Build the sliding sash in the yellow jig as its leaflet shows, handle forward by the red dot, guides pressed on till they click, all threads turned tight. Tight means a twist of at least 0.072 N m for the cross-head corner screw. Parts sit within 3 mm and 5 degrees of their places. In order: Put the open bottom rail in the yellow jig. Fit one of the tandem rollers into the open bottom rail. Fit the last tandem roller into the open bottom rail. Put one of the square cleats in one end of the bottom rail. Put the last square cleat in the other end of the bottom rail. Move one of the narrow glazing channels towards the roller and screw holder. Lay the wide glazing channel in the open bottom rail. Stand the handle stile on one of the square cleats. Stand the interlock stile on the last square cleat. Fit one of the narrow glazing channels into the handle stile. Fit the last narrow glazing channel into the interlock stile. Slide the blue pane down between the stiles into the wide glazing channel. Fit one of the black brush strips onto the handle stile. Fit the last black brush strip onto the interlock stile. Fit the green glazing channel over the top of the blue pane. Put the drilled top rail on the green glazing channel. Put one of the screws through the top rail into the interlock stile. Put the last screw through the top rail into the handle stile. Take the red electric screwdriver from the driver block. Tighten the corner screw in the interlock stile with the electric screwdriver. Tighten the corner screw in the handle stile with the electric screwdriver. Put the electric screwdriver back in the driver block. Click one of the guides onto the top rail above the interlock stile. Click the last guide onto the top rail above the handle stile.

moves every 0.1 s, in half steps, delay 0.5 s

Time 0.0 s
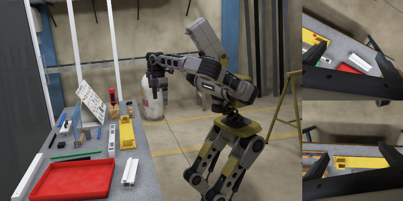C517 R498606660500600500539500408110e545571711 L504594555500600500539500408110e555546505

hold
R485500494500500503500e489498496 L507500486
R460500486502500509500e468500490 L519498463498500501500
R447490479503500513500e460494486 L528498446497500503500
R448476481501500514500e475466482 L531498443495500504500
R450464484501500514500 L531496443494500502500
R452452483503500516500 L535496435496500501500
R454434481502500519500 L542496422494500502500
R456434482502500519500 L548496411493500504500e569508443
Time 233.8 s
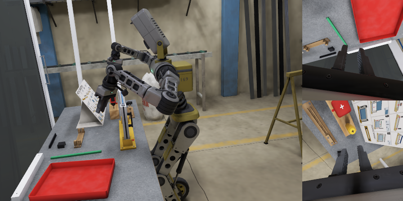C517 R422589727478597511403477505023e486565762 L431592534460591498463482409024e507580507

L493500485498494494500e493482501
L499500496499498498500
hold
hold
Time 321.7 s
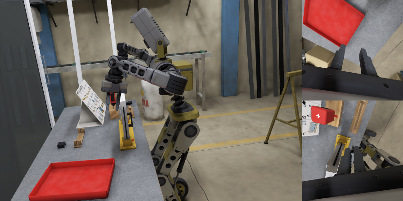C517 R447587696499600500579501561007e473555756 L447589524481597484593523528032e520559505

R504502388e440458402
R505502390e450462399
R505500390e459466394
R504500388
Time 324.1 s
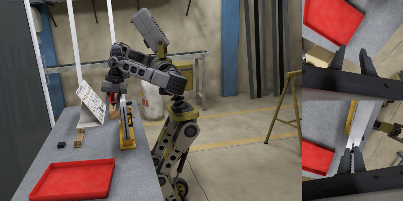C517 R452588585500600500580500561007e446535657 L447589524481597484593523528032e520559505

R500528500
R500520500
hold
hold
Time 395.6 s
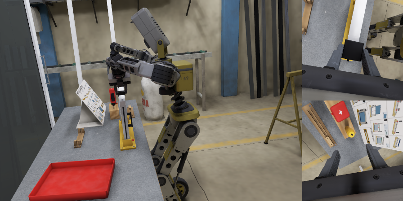C517 R421589724478597511403477503059e484563761 L452588585494586550599500513040e507550508

L500512500499500498500
L500522500
L500526500
L502522499
L502512499
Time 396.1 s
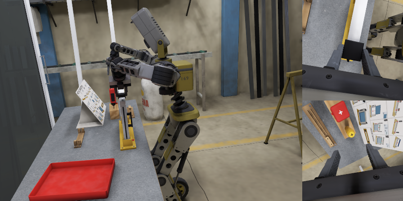C517 R421589724478597511403477503059e484563761 L452590585493586550599500513040e507550508

L500504500
hold
hold
L500506500
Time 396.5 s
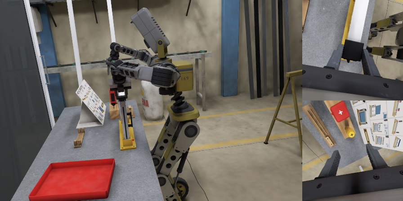C517 R421589724478597511403477503059e484563761 L452595585494587549599499513040e507551508

L500512500
L500516500
L500520500
L500522500
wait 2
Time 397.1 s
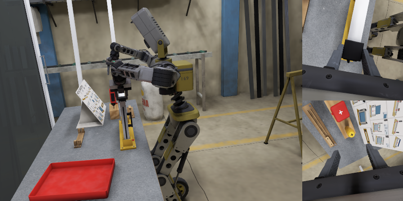C517 R421589724478597511403477503059e484563761 L452595585493586550599500513040e507552508

L500510500
L500504500
L500498500
L500496500
hold
L502496499
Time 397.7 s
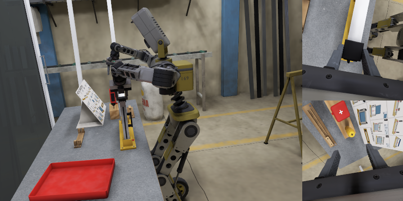C517 R421589724478597511403477503059e484563761 L452595585493586550599500513040e507552508

hold
hold
hold
L500500500
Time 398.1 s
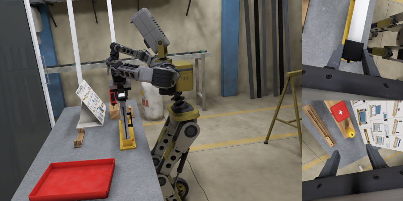C517 R421589724478597511403477503059e484563761 L452595586494587550599500513040e507552508

L500502500500502500519
hold
L500502500499500498500
hold
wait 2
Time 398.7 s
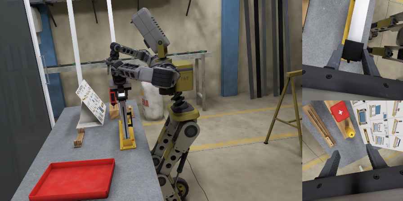C517 R421589724478597511403477503059e484563761 L452595585494587550599500513040e507552508

L502474499
L502448496
L510434481e520488499
L522432461e536502494
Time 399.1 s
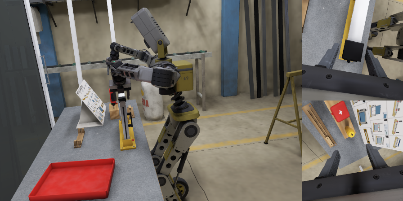C517 R421589724478597511403477503059e484563761 L452595585494587549599499513059e506552508

L531434443e544520490
L533442436e542524491
L526456447
L518470462
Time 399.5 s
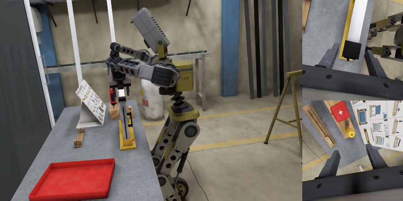C517 R421589724478597511403477503059e484563761 L453586584494587549599500513059e508550508

L509484480
hold
hold
hold
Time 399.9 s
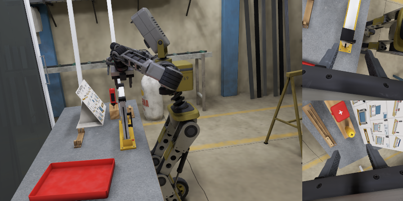C517 R421589724478597511403477503059e484563761 L459573572494587550599500513059e517554506

hold
hold
hold
hold
hold
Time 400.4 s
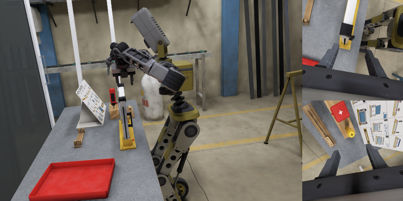C517 R421589724478597511403477503059e484563761 L460571569494587549599499512059e518555506

hold
hold
hold
L502500499
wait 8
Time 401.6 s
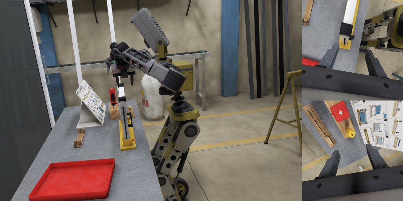C517 R421589724478597511403477503059e484563761 L460571569494587549599499512059e518555506

hold
hold
hold
hold
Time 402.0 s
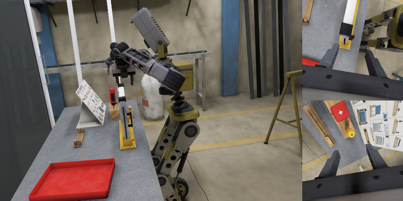C517 R421589724478597511403477503059e484563761 L460571569494587549599499512059e518555506

done
